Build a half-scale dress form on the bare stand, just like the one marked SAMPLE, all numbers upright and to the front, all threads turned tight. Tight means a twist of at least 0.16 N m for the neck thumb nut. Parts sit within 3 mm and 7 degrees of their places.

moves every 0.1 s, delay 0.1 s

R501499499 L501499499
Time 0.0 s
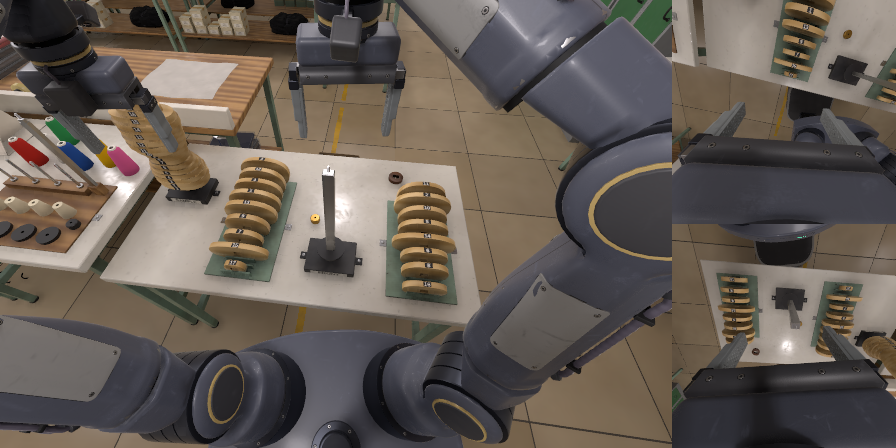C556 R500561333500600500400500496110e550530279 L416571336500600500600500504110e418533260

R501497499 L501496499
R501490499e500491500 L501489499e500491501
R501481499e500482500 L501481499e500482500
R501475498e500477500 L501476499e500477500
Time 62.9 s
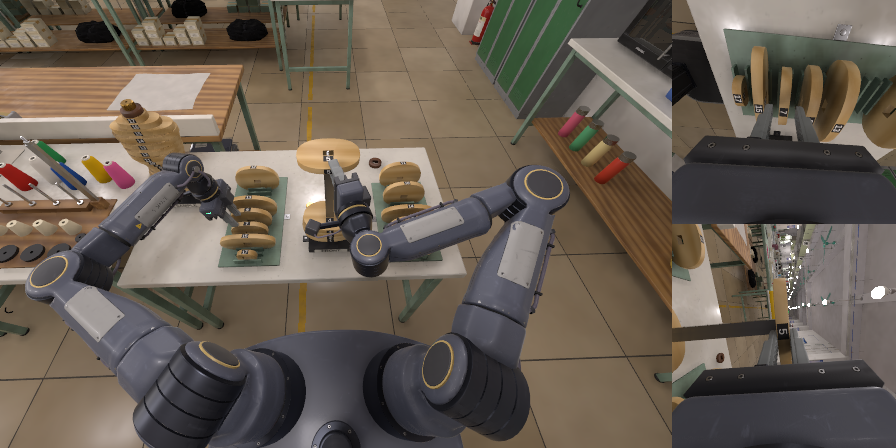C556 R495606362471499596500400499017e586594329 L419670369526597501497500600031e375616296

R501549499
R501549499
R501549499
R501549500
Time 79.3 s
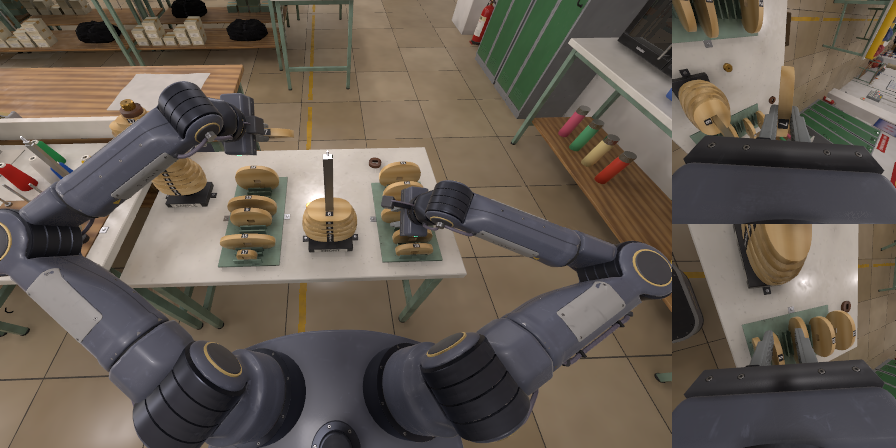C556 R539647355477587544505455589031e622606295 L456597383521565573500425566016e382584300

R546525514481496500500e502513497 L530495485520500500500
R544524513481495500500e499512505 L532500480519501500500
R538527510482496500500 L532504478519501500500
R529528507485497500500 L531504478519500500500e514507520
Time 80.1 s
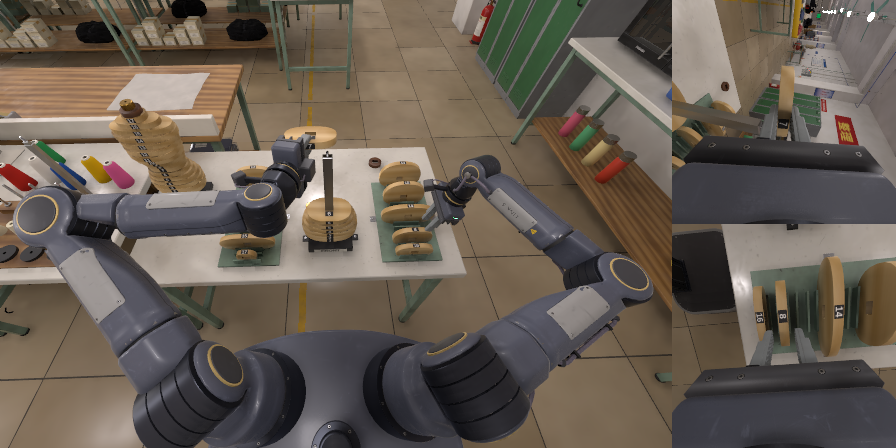C556 R566668364474596500497499600031e621615296 L483595369522516596500401516016e392586311

L517501486510500500500
R499499499 L510500490506500500500
L504499495
hold
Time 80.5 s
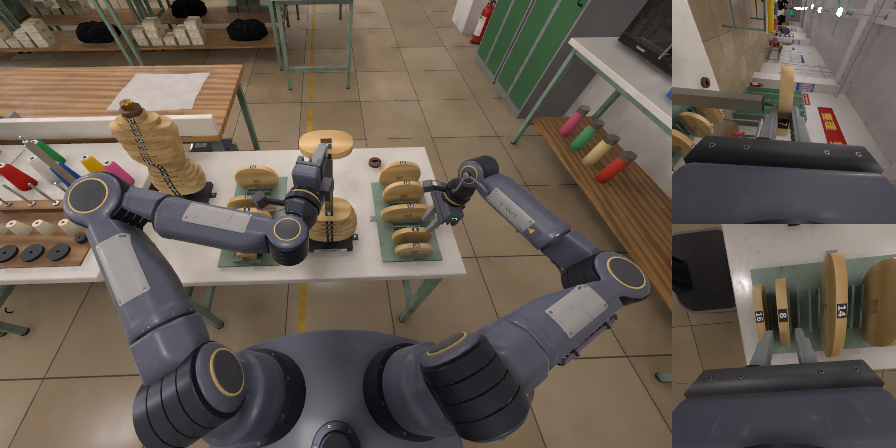C556 R567668364474597499496500600031e621615296 L491596364522500598500400500016e401588319

hold
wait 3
R499499499 L498500499
R498499499
L498500499
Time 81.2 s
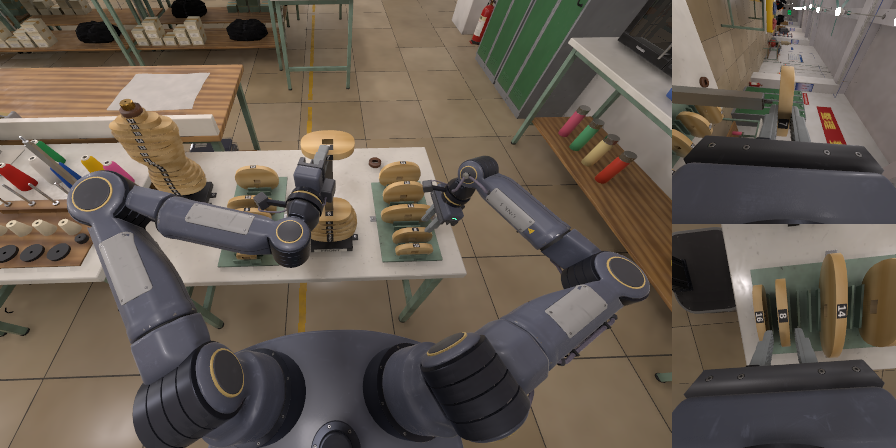C556 R566668364474597499497500600031e621615296 L491596363522500598500400500016e401588320

hold
L499499499
hold
R499499499 L499501499
R498501499 L499505499
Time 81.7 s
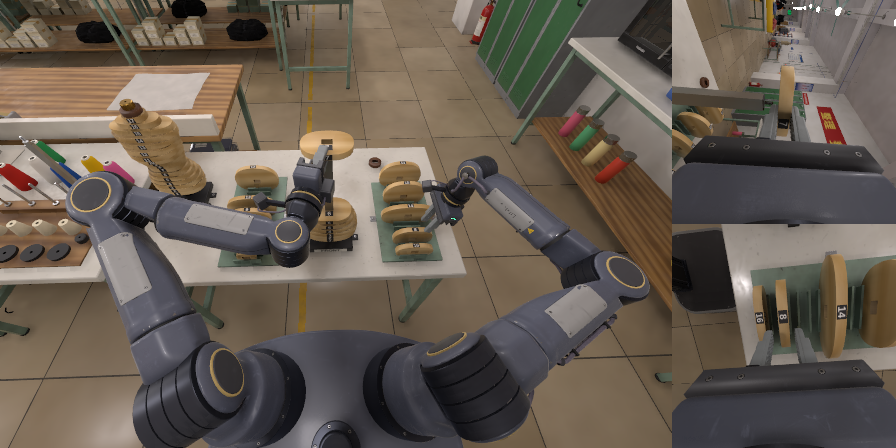C556 R566668364474597499497500600031e621615297 L491596363522500598500400500016e401588320

R496503499 L499509499
R495506499 L499512499
R494507499 L499518499
R494507499 L499525499
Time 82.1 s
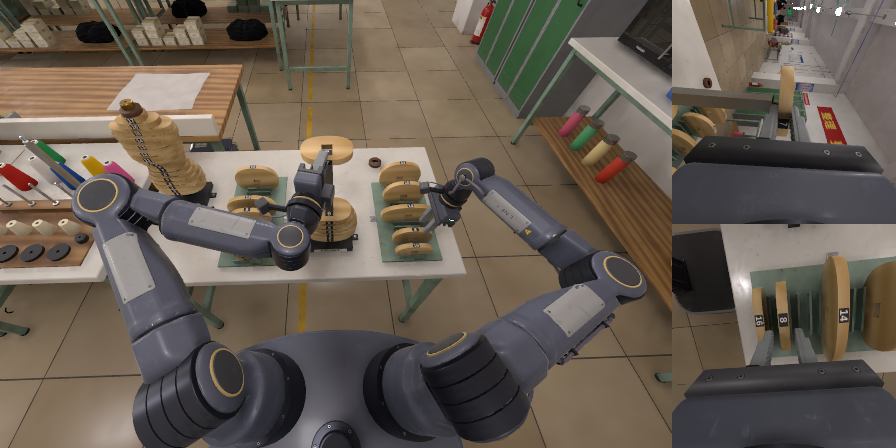C556 R565670364474597499497500600031e620616297 L491601364522500598500400500016e401590320

R495506499 L499534499
R496506499 L499543499e504533509
R497506499 L500548499
R498506499 L500550499
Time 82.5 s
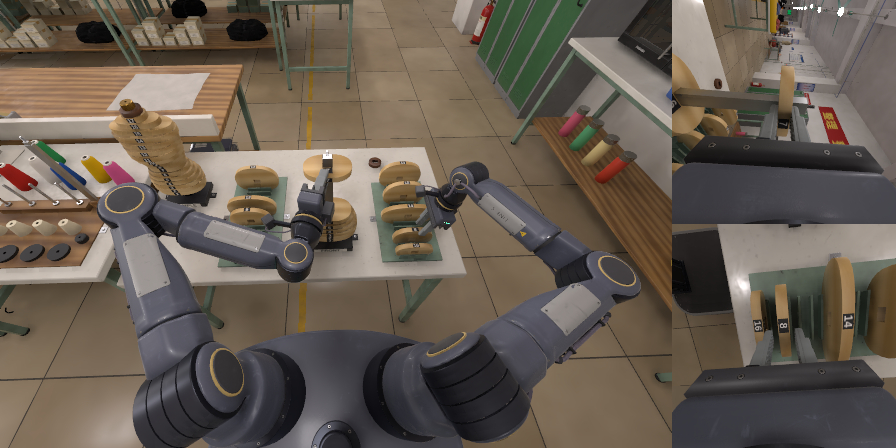C556 R563674363474597499497500600031e620618298 L491616364522500598500400500016e403599323

R498505499 L499550499
R498505499 L499550499
R498506499 L499546499
R498506499 L500541499
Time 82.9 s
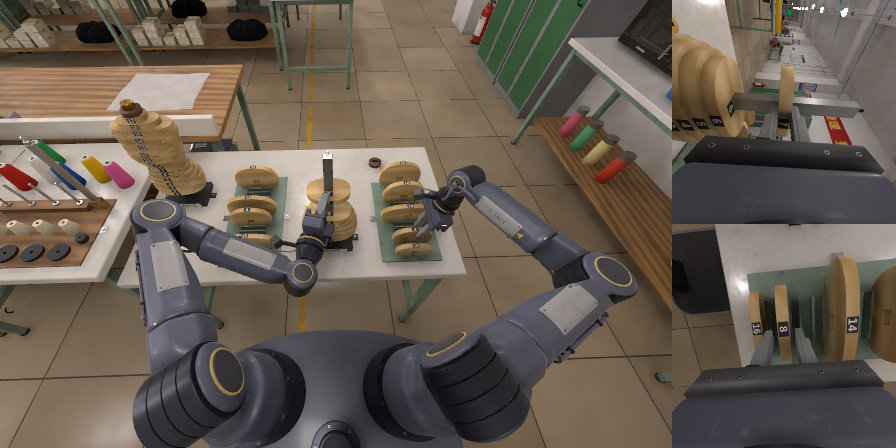C556 R562676363474597499497500600031e620619298 L491638364522500598500400500016e405614326

R498504499 L499531499
R498503499 L499519499
L499508499
hold
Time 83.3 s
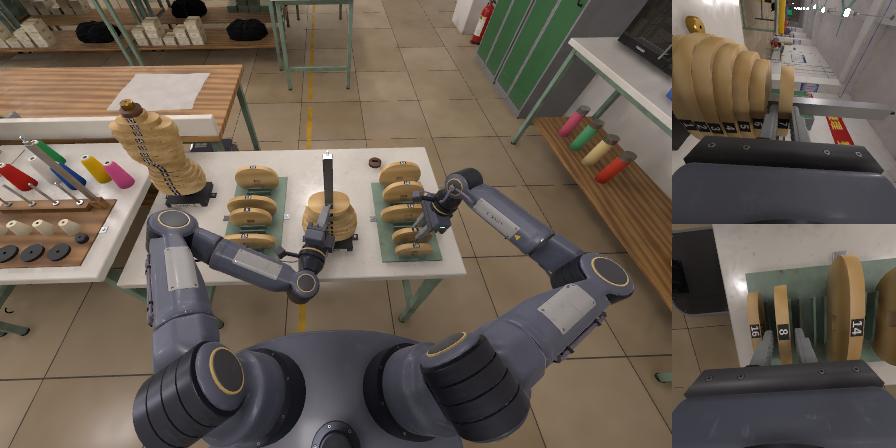C556 R562678363474597499497500600031e619620298 L491649364522500598500400500016e407623326

hold
R499499499500500500469 L500499499500500500510
L500499499501500500506
hold
L499499499
hold
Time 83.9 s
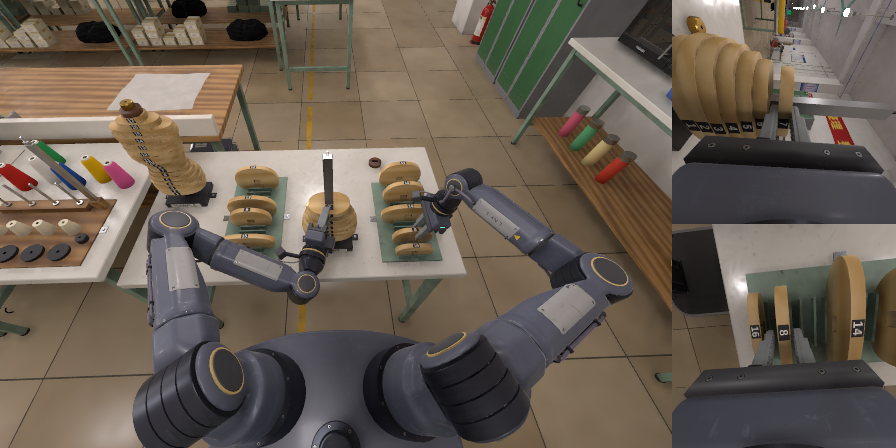C556 R562678363474597499497500600020e619620298 L491649364522499598500400499017e407623326

hold
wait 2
R500493499 L498499494
R500485499e500495501 L496498490499500500500
R499470499e500488502 L492492486497500500500
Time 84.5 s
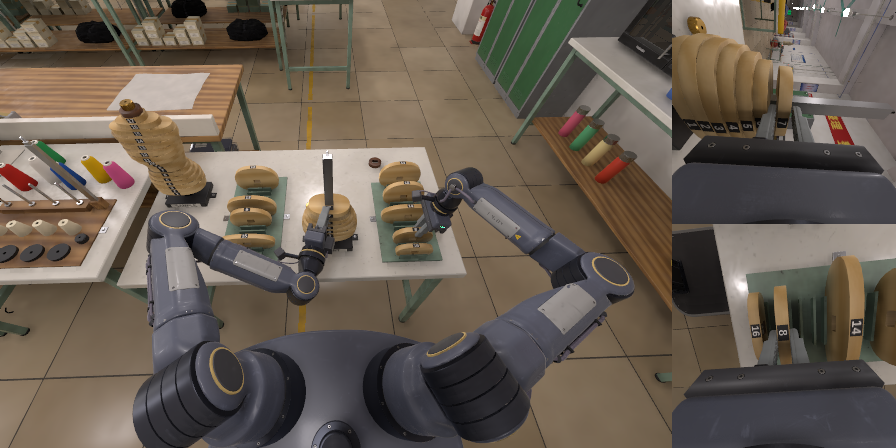C556 R562677363474597499497500600016e619620298 L490649362522500598500400500022e407623326

R499458499e501481501 L487484485495500499509
R499448499e500474503 L480474488490499499500
R499445499501500500500e498472503 L476466494487498498500e469466482
R495447502503500500500e497473503 L475476496484496498500
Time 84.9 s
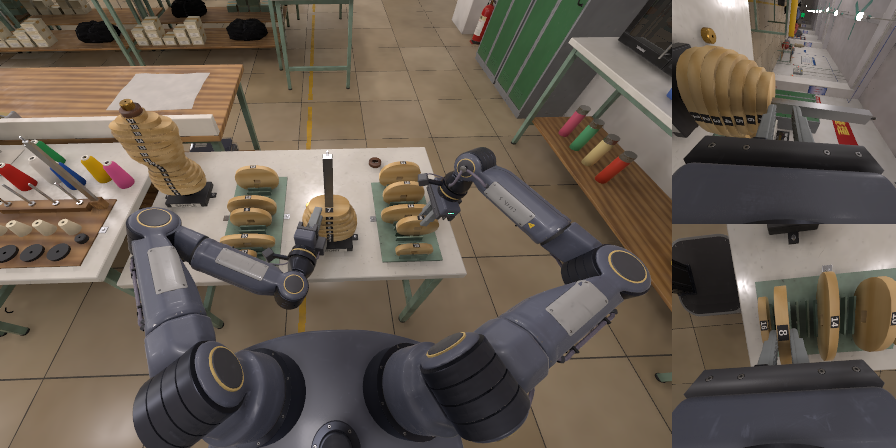C556 R562659363474597499497500600016e620613298 L484642358521511597500401511028e401618323

R490455505505500501500e496479504 L475487496482495497500
R481463509511500501500 L476490496481494497500
R474471512516500501500 L476490496481494497500
R470477514519500501500 L476492495481494497500
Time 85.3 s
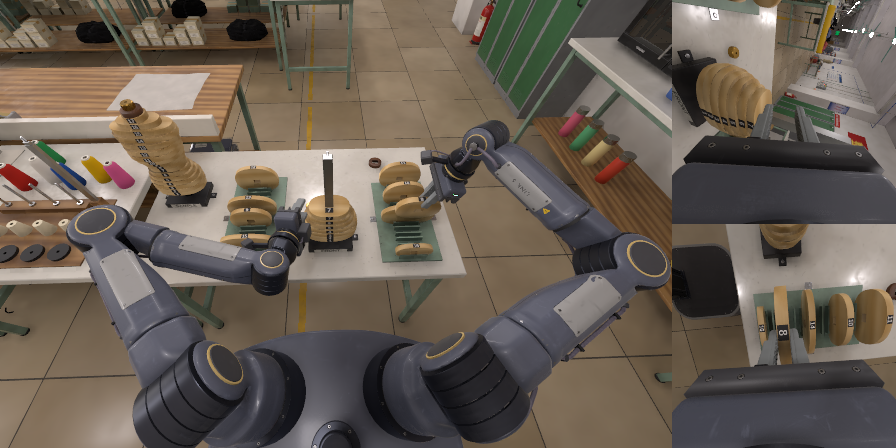C556 R556642366473596511497488599016e619603299 L474636357515535592494407537031e390605315

R469478515519500501500 L476492495481494497500
R468477515520499501500e495496507 L477492494481494498500e483477474
R468477515520499501500e494497509 L477493494481494498500e485483475
R468477514519500501500e493495510 L475496498481495497500e485490474
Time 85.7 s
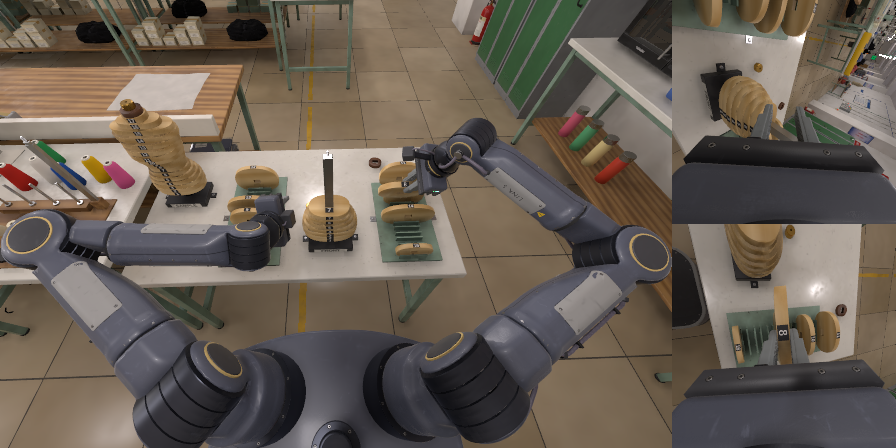C556 R543632373472589536496461592016e617599301 L464633355510559580486421559031e382593304

R469476514519500501500e492493511 L473501503481497497500e482497473
R469476514520500501500e491494511 L468511511481501497500e482509475
R469476514520500501500e489495512 L463521519481504497500e482518478
R471474509520500501500e490493511 L461526524481506497500e488523486
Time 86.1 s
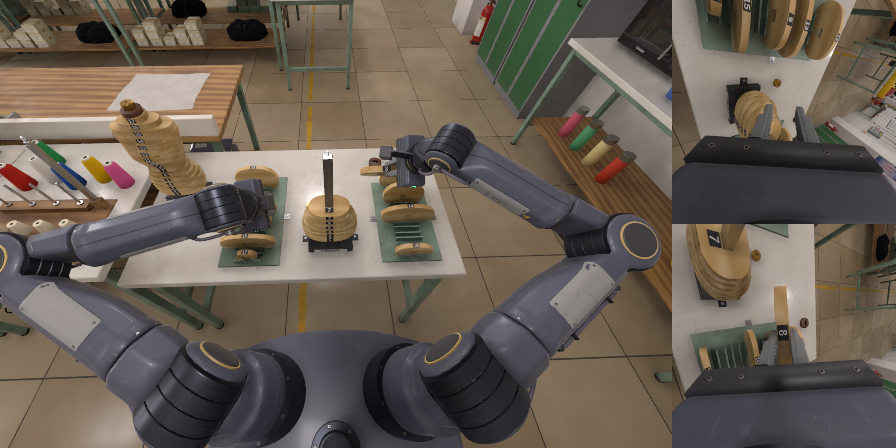C556 R530623379471575560497437578016e614597306 L452635358511578561482441579031e375592293

R474470503520500501500e492492508 L460527526481506497500e494524496
R479464493520500501500e495490503 L460527526482506497500
R484460486520500501500e497488499 L460527525482506498500
R485457481520500501500e497486498 L459527525481507498500
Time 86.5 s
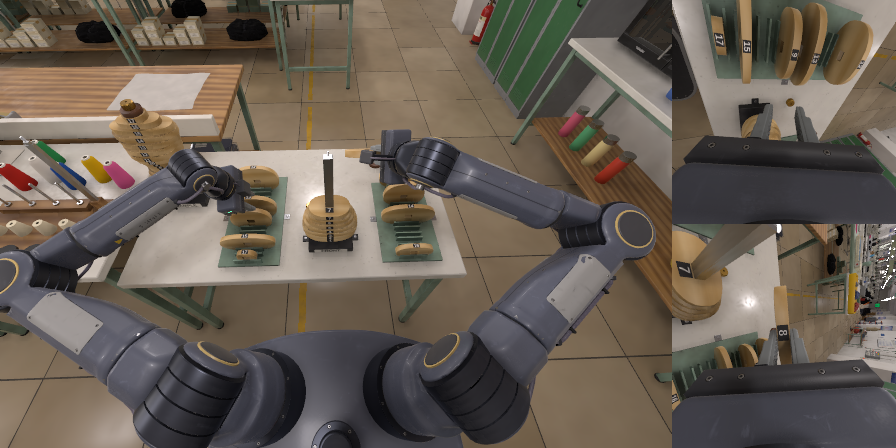C556 R520610379471554579498417556016e610593309 L435647369519591536487466593031e371602290

R485459481519500500500e495487501 L462525525482506498500
R481467481520500500500e490491508 L466528522483505498500
R477480482519500501500e484496515 L474528515485504498500
R470492482520500501500e474502526 L484526508489503499500
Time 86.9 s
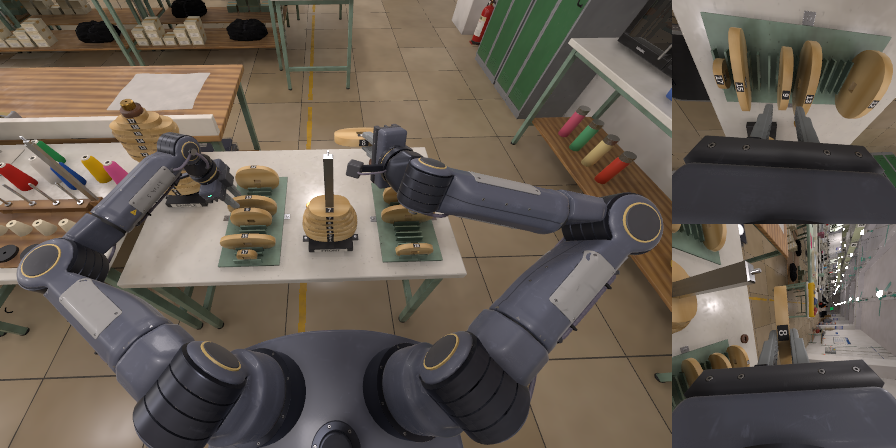C556 R513595372470530591498405531016e608588309 L420659379525596510495491599031e376609299

R466501483519500501500 L494519502494501500500
R466505484517500501500 L499509499497500501500
R470505485514500501500 L500503499
R479504489509500500500
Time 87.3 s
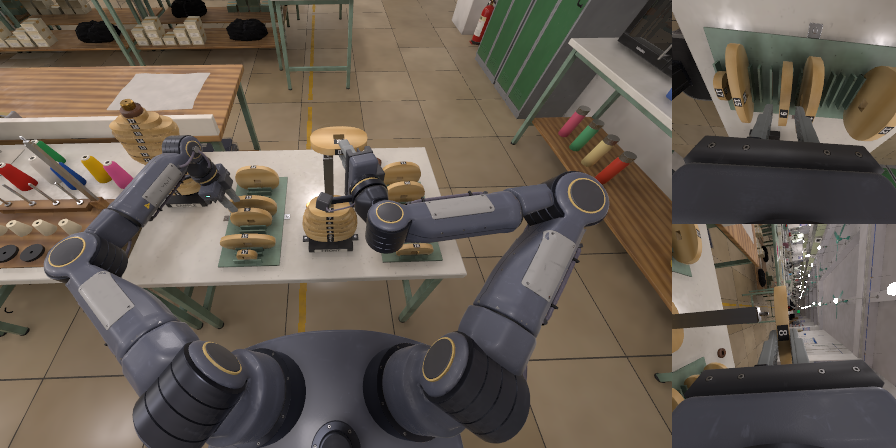C556 R499595365470506595500400506016e596589321 L418665380526597500497501600031e380612304

R489502492504500500500
R496500496
R500499498501500500500
hold
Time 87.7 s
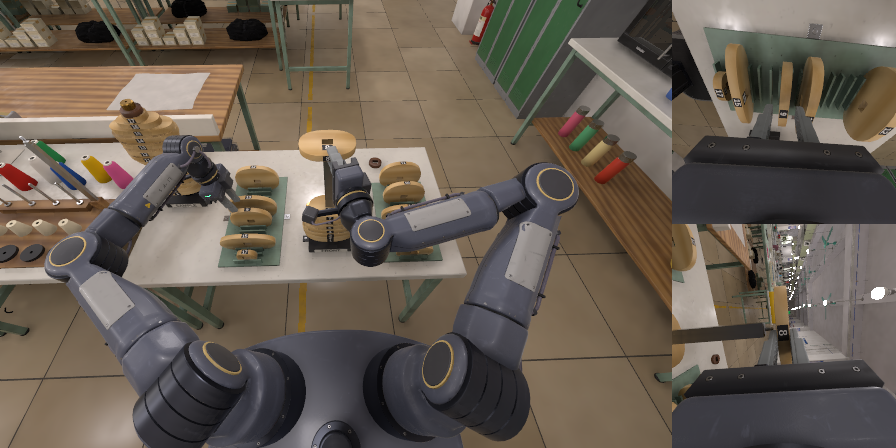C556 R494596363470500595500400500016e587590327 L418665380526597500496501600031e381612305

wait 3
L501499499
R502500500 L502499499
hold
R501499499
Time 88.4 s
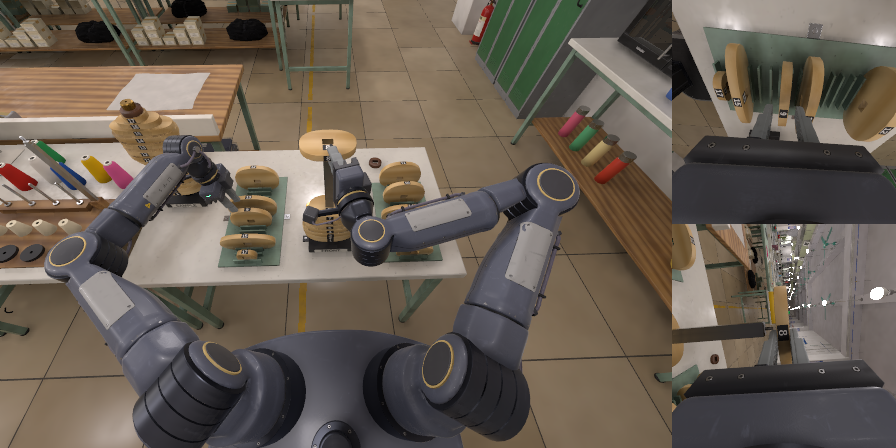C556 R495596363470500595500400500016e588590327 L418665380526597500496501600031e381612305

hold
hold
R500503498 L502500499
R500508497 L503502499
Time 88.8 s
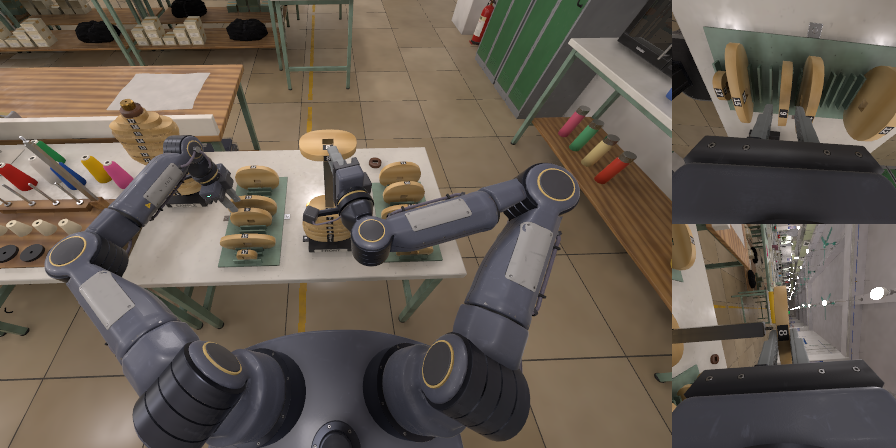C556 R495596363470500595500400500016e588590327 L418665380526597500496501600031e381612305

R500513497e498513505 L505506499501500500500
R500517498 L506508500
R501527499 L506509500
R501536499 L505508500
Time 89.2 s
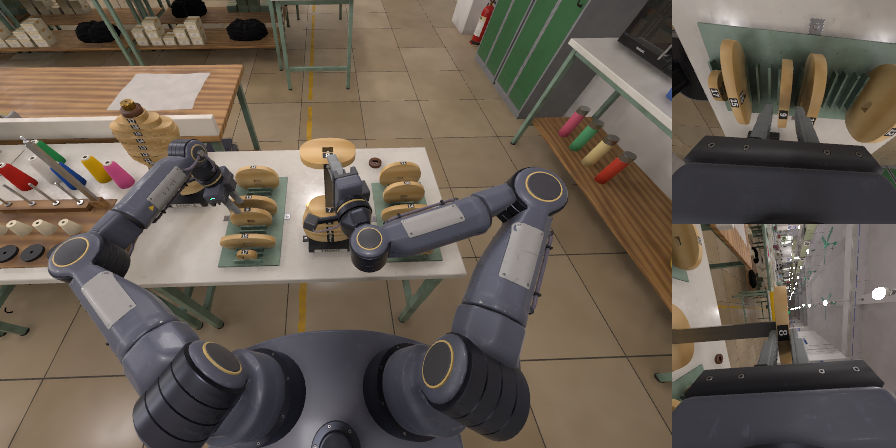C556 R495603363470500595500400500016e587594328 L420668380526597501496500600031e381614305

R501545499 L504507499
R500551499 L503507499
R501555499e495541506 L503507499
R501555498 L502507499
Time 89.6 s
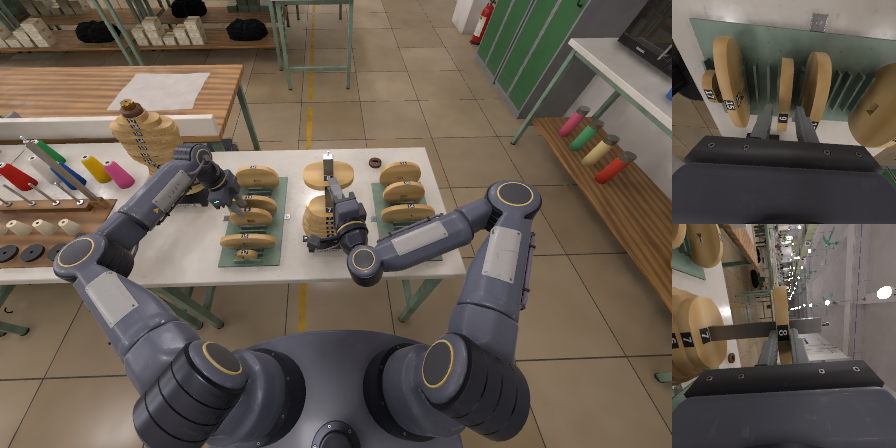C556 R495623363470499595500400499016e585605331 L421672380526597501496500600031e381616305

R501550498 L503506499
R500543499 L502506499
R500528499 L502505499
R501515499 L501503499
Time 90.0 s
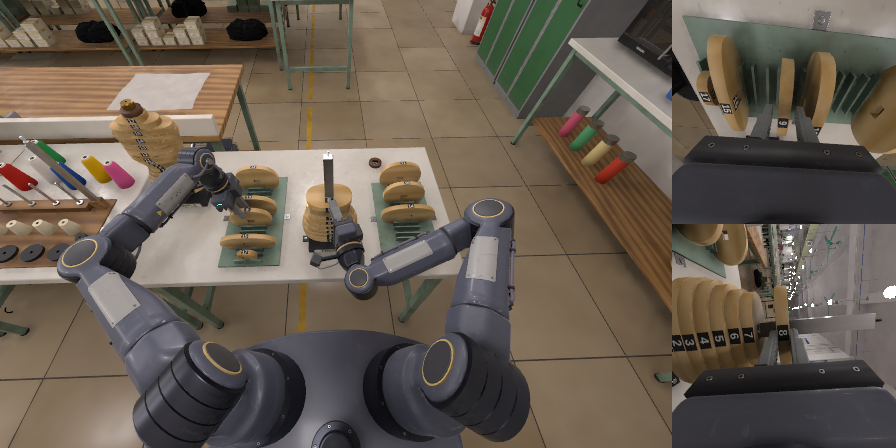C556 R495643362470499596500400499016e582620332 L422675380526597501496500600031e381617305

R501506499499500500500 L501501499
hold
hold
R501498499501500500510 L501499499500500500468
R501499499501500500506
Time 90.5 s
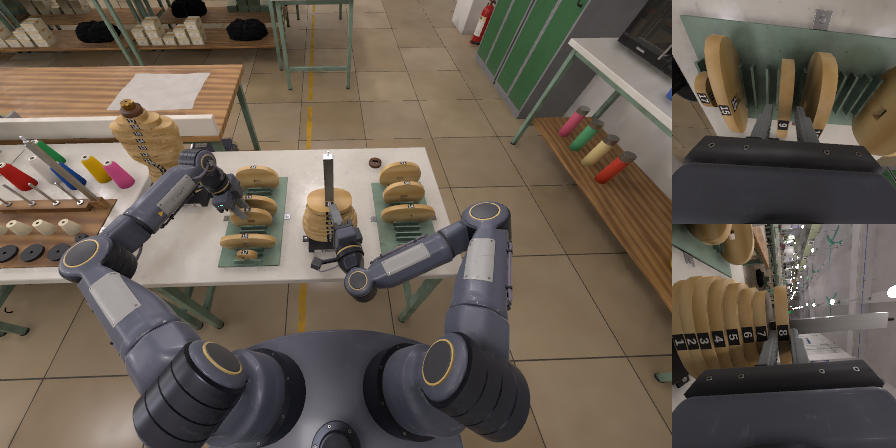C556 R495645362470500596500400500016e582623332 L422676380526597501496500600031e382618305

hold
L500499499
hold
hold
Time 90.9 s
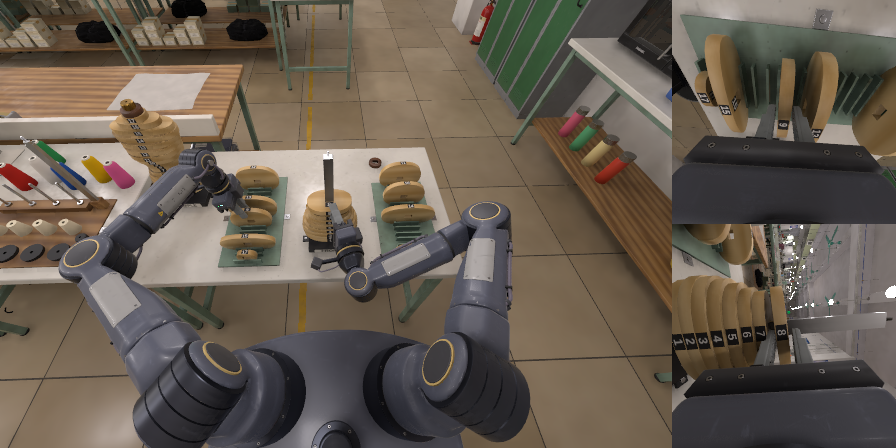C556 R495645363470500596500400500022e582623332 L422676380526597501496500600017e382618305

hold
hold
R502499495 L501492499
R504498490 L501484499
R509492486497500500500 L501469499
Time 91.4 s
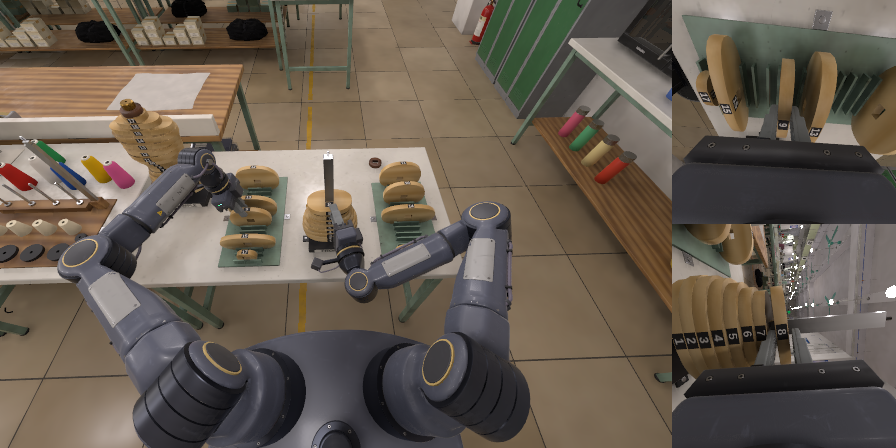C556 R495645362471500596500400500023e582623332 L422674380526597501496500600016e382617305

R514484486494500500508 L501456499
R521472494490501501500 L501446499
R525463504488502502500 L502445498e504476503
R528470515483504501500e538456475 L504447499503500500500e503488504
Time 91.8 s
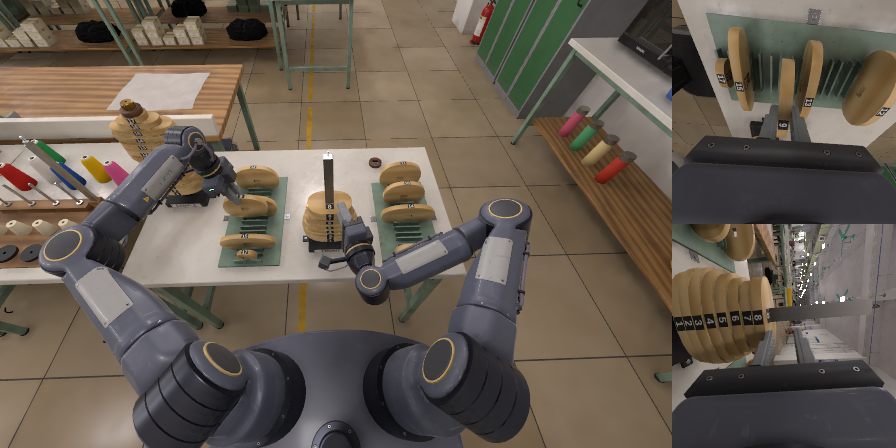C556 R502638358471511595500401511031e588617329 L422656380526597501496500600016e381608305

R528477522482505501500e535459472 L508454499507500501500e499480495
R528479526481506501500e530460471 L514461497513500501500
R528480525481506502500 L519467496517500501500
R527481525481506502500 L521473496519501500500
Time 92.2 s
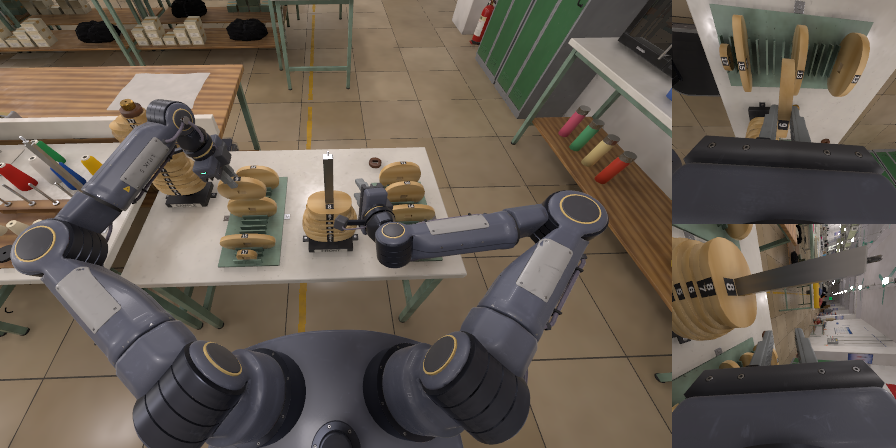C556 R513628368478535591503407537031e602599318 L426637380524596514496486599016e380599303

R527481525481506502500 L521474496519501501500
R527480525481506502500e507474481 L522472496520500501500
R528481524480505502500e503482487 L522471496520500501500
R528488524480504501500e501490494 L522472495520500501500
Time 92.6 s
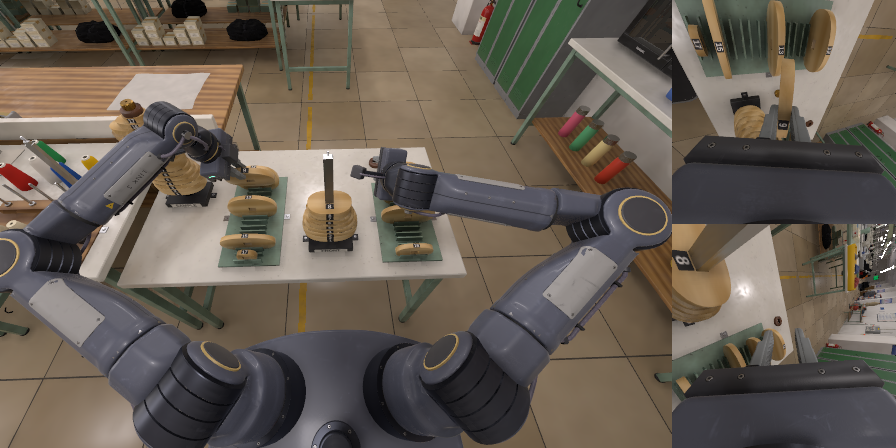C556 R524619379484558580510421560031e608585309 L435626379523589540497459591016e376594295

R529496524481503501500e499499501 L522471495520501501500
R530513522481499502500 L522471495520501501500
R532529521481496502500 L521471495520500500500e498495493
R535538521481495501500 L522470495520500501500e498496495
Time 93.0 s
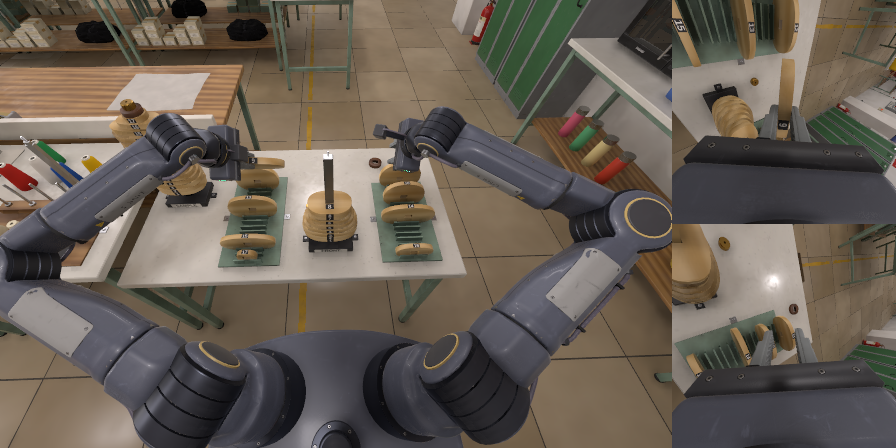C556 R537621390484578560512441580031e608584308 L444615377522574564499434576016e374590290

R534539520482494501500 L522470495520500501500
R535540520481494501500 L522469494520501501500
R534538520482494501500 L522471493520501501500
R533537520482494501500 L522472493520500501500e505496507
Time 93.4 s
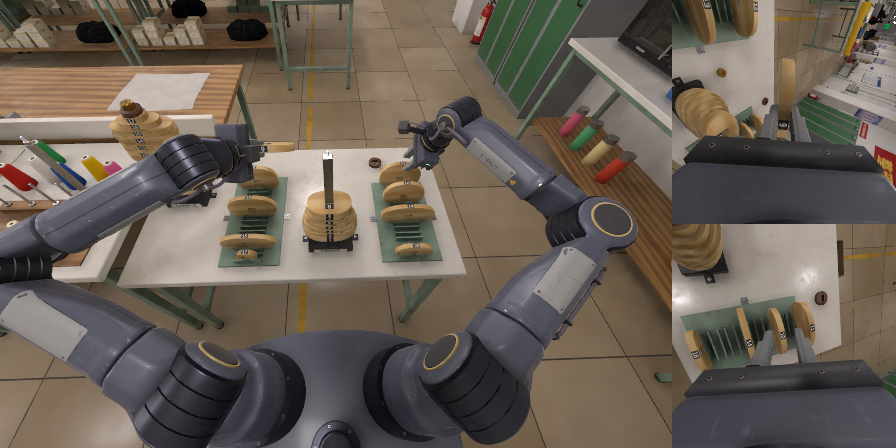C556 R551638399478591534506466594031e607595313 L453602375521552583500416554016e374587288

R533538519482494501500 L525474492519500501500e508499514
R529538516483495501500 L532483489518500500500e512501522
R523538512484496501500 L540492484518501500500e519503532
R513530506489498500500 L547500480518501500500e529505543
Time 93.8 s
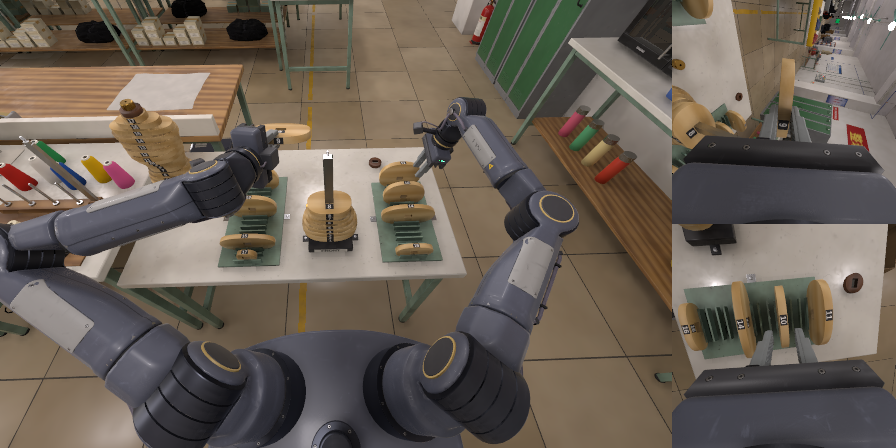C556 R564654406474596508498491600031e597604324 L465594371521528594501404529016e377585293

R505520501494499499500 L548504479517501499500e538506548
R502510499 L546505479516501499500e543506547
L539504482513501499500e543506540
L526502487508500499500
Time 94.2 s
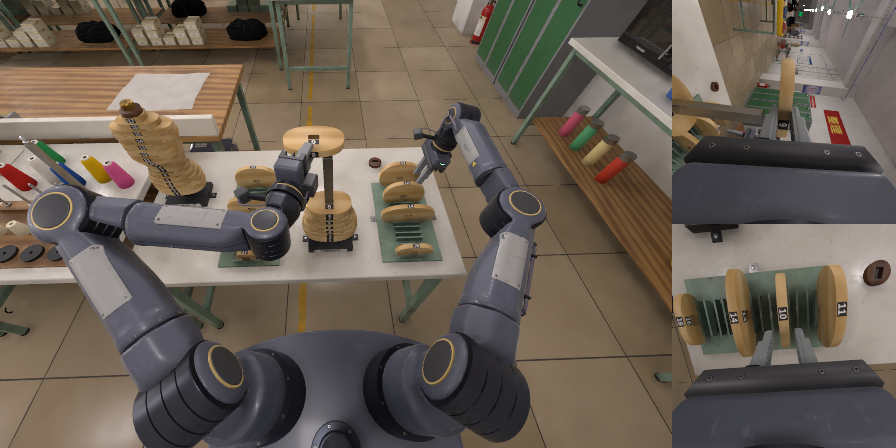C556 R566662407474596499496500600031e587609330 L485595363522505597501400505016e392587312

L515501492504500500500
L505500496
hold
hold
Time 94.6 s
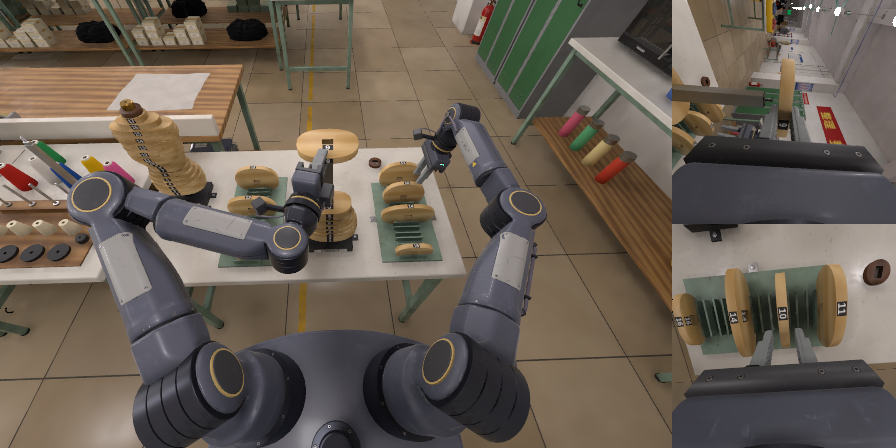C556 R566662407474597499496500600031e588609330 L490596361522500598500400500016e402588320

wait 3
R499499498 L499499499
hold
L499500499
hold
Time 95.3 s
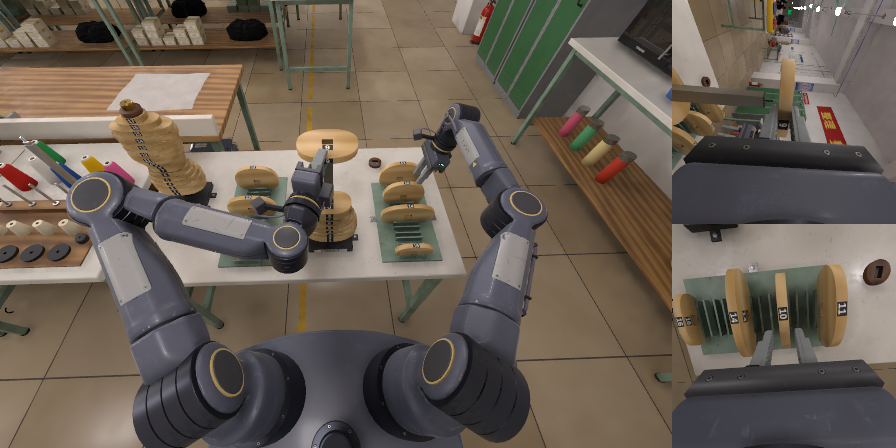C556 R566662407474597499497500600031e588609329 L490596361522500597500400500016e401588319

R499499499
hold
R498501499 L499503498
R497503499499500500500 L499507498
R495506499 L499512499
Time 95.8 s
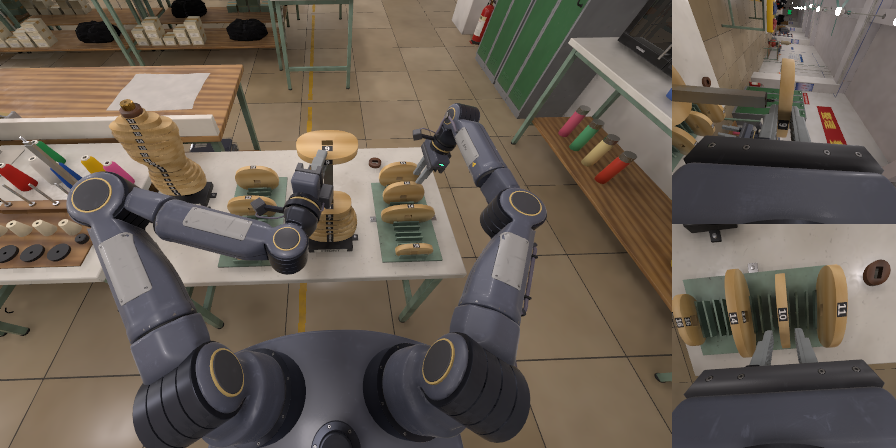C556 R565663407474597499497500600031e588609330 L490597361522500597500400500016e401588320

R494507499 L499515499
R494508498 L500523498
R495508498 L500531498e503524508
R496508499 L500541499e504531509
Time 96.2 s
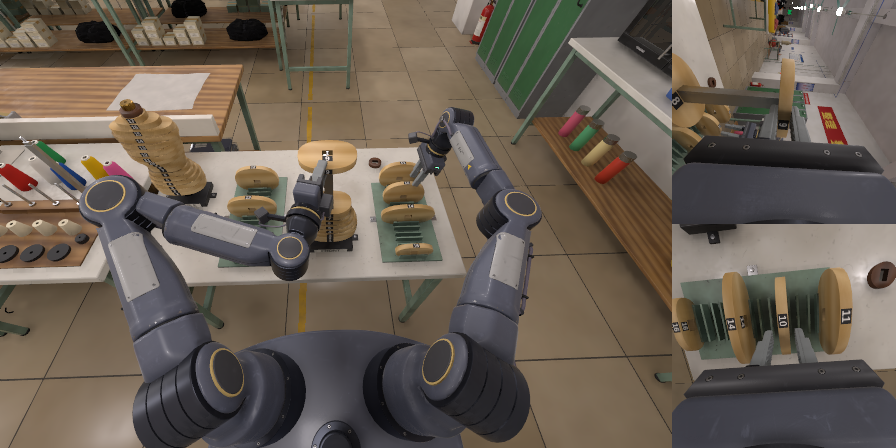C556 R563666407474597498496501600031e587611330 L490606360522500598501400500016e402592321

R497507499 L499548499e505536508
R497506499 L499552499
R498506499 L499550499
R497507499 L500545499
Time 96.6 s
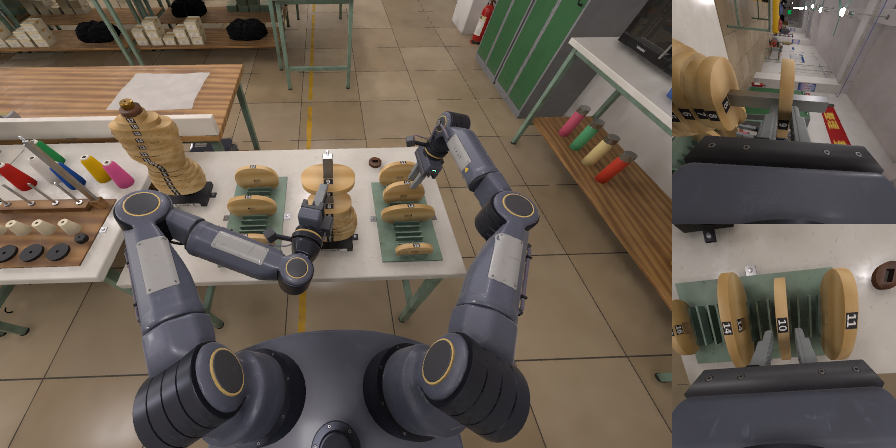C556 R562669407474597498497501600031e586612330 L490626360522500597500400500016e404606325

R498506498 L500537499
R498504498 L500525499
R499503499 L499514499
L499505499
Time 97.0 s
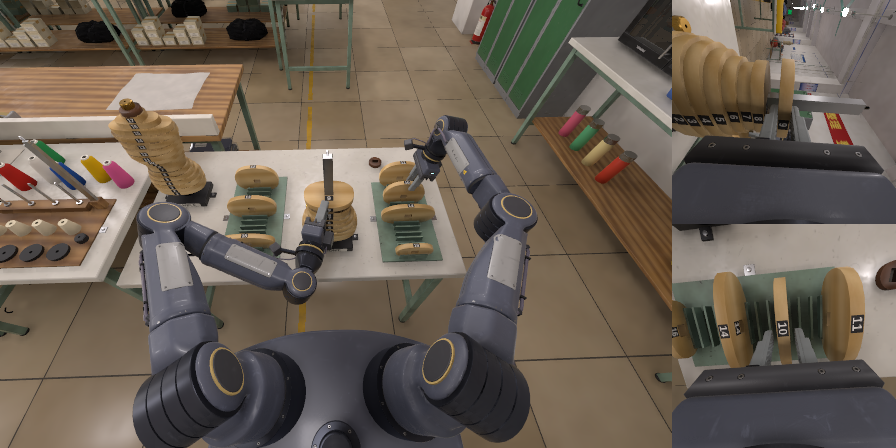C556 R561672407474597498497501600031e587614330 L490640360522500597500400500016e406617326

R499500499
hold
R499499498500500499469 L500499499501500500510
L500499499501500500506
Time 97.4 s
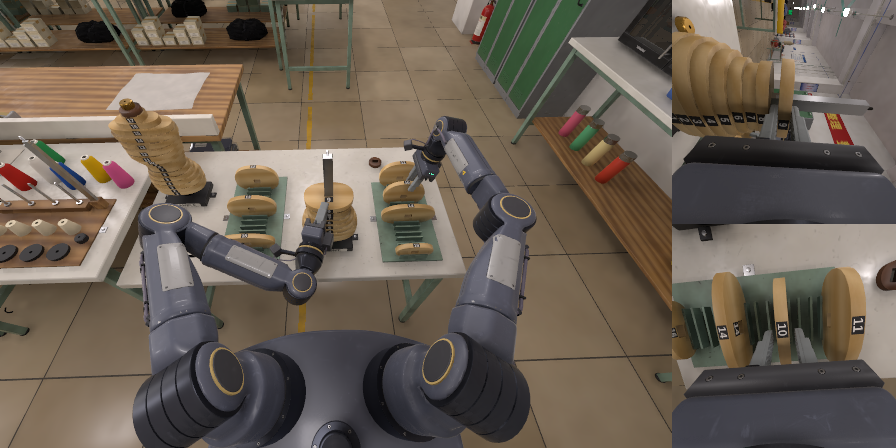C556 R561672407474597498497501600031e586614330 L490641360522500597500400500016e406618326

hold
hold
hold
hold
